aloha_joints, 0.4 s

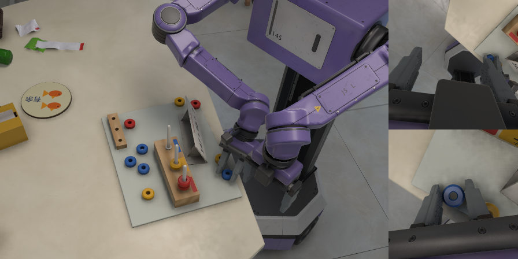R joints 82 11 71 106 -110 -88 -57, 440 61 28, 49 9 -87, 18 -98 0, 37. L joints 147 18 19 88 -6 -78 41, 549 240 265, 0 0 -100, 0 -100 0, 94. Torso joints 706. Base. Camera 1068 460 1098, -49 -41 -77, -70 71 6
[2.567, 0.320, 0.327, 1.538, -0.098, -1.363, 0.712, 1.00, 1.429, 0.195, 1.235, 1.850, -1.912, -1.536, -0.991, 0.39, 0.706, 0.000, 0.000, 0.000]

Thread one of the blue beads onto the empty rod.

[2.567, 0.321, 0.327, 1.538, -0.098, -1.363, 0.712, 1.00, 1.449, 0.199, 1.245, 1.866, -1.885, -1.549, -0.989, 0.00, 0.706, 0.000, 0.000, 0.000]
